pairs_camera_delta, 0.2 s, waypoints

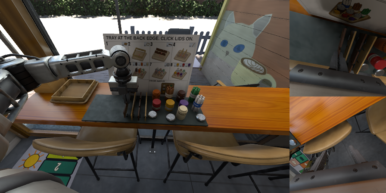R 510 55 269, 0 73 68, 96 20 -22, 70. L -83 19 496, 0 73 68, 100 3 -4, 4. Base. Head 17 43. Camera 407, 0 -73 -68

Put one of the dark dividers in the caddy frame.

R: position x=+0 y=+0 z=+0 | L: position x=-98 y=-28 z=-18 rotation rx=+0.6 ry=-17.4 rz=-15.4 grip=-4 | base forward=+0 left=+0 turn_left=+0.0 | head pan=-0.1 tilt=+0.0
